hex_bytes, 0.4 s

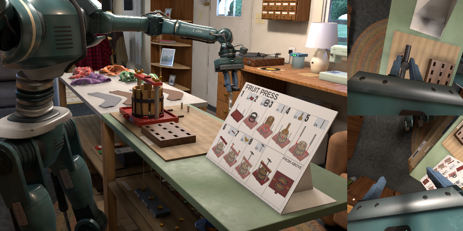R -121 -1 873, 0 100 0, 26 0 97, 110. L 237 312 1483, 15 94 -31, -90 -1 -44, 21. Base. Camera 519, 0 28 96, 100 -1 0

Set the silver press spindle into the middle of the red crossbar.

8008008008008008000006699AC4488457F576DFFF800800800
